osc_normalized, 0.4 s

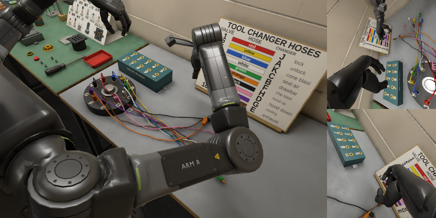R 571 -103 179, 0 0 -100, 87 50 0, 14, tips 17 26 107, 17 68 108, 6 43 74, -10 40 66, -22 39 60. L 478 197 284, 18 9 -98, -54 84 -2, 27, tips 15 -26 124, 24 -68 126, 6 -67 125, -10 -40 66, -21 -39 60. Base. Camera 17 -406 645, 53 43 -73, 64 -77 0

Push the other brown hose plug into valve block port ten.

[0.140, -0.311, -0.296, -0.011, 0.006, 0.453, 0.71, 0.000, 0.000, 0.000, 0.000, 0.000, 0.000, 0.000, 0.000, 0.000, 0.000, 0.000, 0.000, 0.000, 0.000, 0.000, 0.000, 0.000, 0.000, 0.000, 0.000, 0.000, 0.44, 0.000, 0.000, 0.000, 0.000, 0.000, 0.000, 0.000, 0.000, 0.000, 0.000, 0.000, 0.000, 0.000, 0.000, 0.000, 0.000, 0.000, 0.000]
